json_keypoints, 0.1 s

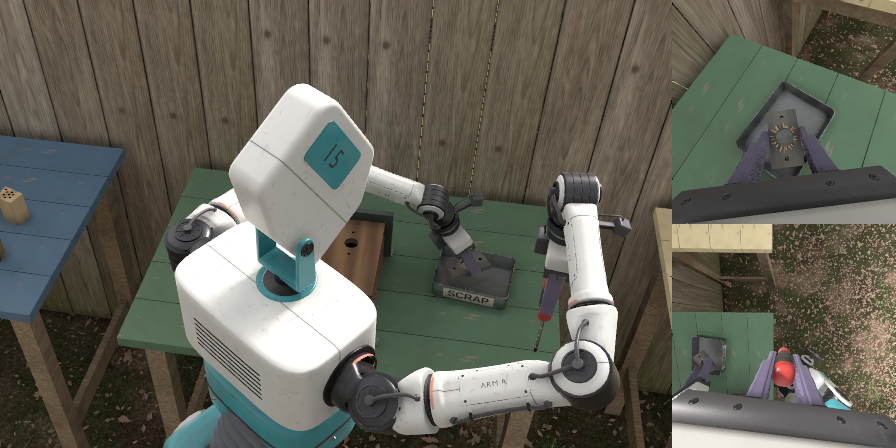R 440 -290 363, 0 -1 -100, -89 -46 0, 29. L 650 21 82, 41 -15 -90, -34 -94 0, 55. Base. Camera -536 -712 1489, 52 51 -69, 70 -71 0
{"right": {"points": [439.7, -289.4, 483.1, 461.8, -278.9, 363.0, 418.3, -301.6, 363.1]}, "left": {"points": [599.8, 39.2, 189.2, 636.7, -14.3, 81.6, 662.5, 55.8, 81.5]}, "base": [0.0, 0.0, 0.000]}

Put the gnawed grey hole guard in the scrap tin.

{"right": {"points": [439.6, -289.3, 483.4, 448.8, -285.5, 363.4, 431.1, -294.8, 363.4]}, "left": {"points": [604.9, 36.2, 188.2, 643.5, -12.7, 80.6, 665.8, 48.2, 80.5]}}
